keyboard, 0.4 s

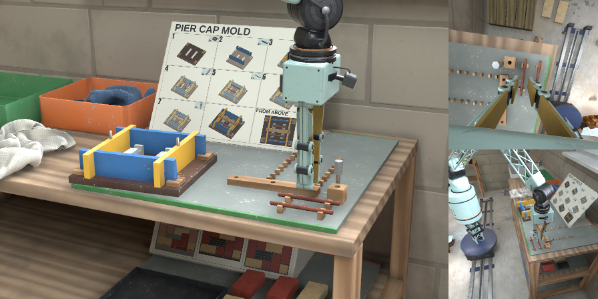R 162 521 1329, -1 100 1, -42 0 -91, 28. Base. Camera 603, -1 33 94, 100 2 0

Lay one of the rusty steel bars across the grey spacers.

> d2 f6 s1
